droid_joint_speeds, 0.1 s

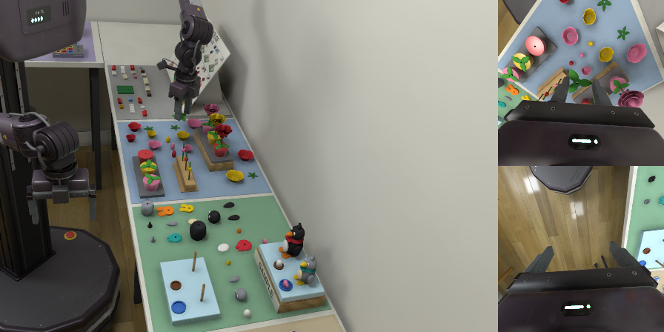R joints -10 2 -2 117 5 -107 43, 389 -223 174, 0 0 -100, 71 71 0, 110. L joints 78 86 -112 121 -61 -18 124, 299 355 158, 0 0 -100, -4 100 0, 44. Torso joints 876. Base. Camera 1048 -773 975, -32 74 -59, 85 49 16

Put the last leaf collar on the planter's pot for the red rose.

[0.00, 0.00, 0.00, 0.00, 0.00, 0.00, 0.00, 0.00, -0.29, -0.72, -0.21, 0.01, 0.36, -0.37, 0.49, 0.62, 0.001, 0.000, 0.000, 0.00]
